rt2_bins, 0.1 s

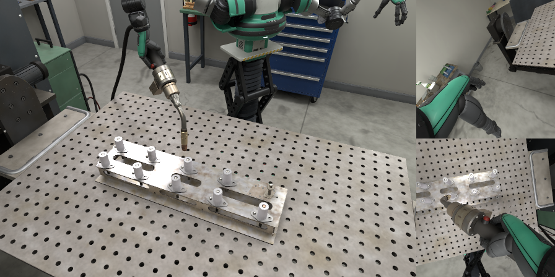R 160 -587 418, 21 72 -66, -9 -66 -74, 5, tips 21 48 120, 19 79 124, 4 56 124, -12 61 121, -28 65 109. L 369 465 459, 0 0 -100, -100 0 0, 96, tips 15 12 123, 21 -106 124, 4 -106 125, -13 -107 122, -28 -104 102. Base. Camera 1149 -982 916, -66 39 -64, 52 86 0

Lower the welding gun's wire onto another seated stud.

0 132 130 126 127 127 129 255 128 128 128 128 128 128 128 128 128 128 128 128 128 128 128 128 128 128 128 128 128 0 128 128 128 128 128 128 128 128 128 128 128 128 128 128 128 128 128 128
